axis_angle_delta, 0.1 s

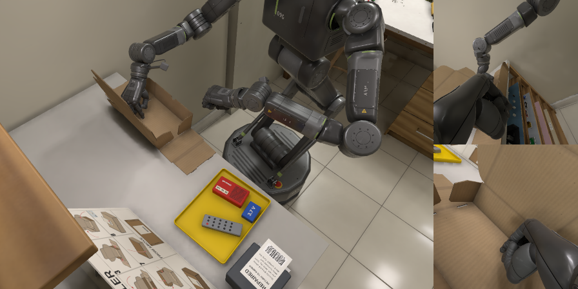R 607 -135 845, 2 21 -98, 86 50 13, 0, tips 21 44 80, 17 51 125, 6 43 74, -10 40 66, -22 39 60. L 398 20 904, 19 -29 -94, -35 87 -34, 0, tips 21 -44 81, 18 -47 124, 6 -43 74, -10 -40 66, -22 -39 60. Base. Camera 786 616 1664, -33 -48 -81, -83 56 1

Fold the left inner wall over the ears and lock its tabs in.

right position: -0.5 -0.1 -1.3; rotation: -0.38 0.92 0.11 1.5; thumb: 0.0 0.0 0.0; index: 0.0 0.0 -0.1; middle: 0.0 0.1 0.0; ring: 0.0 0.0 0.0; little: 0.0 0.0 0.0
left position: 0.8 1.0 0.4; rotation: 0.22 0.28 0.94 3.2; thumb: 0.0 0.0 0.0; index: 0.0 -0.1 0.1; middle: 0.0 0.0 0.0; ring: 0.0 0.0 0.0; little: 0.0 0.0 0.0
base: 0.0 0.0 0.0
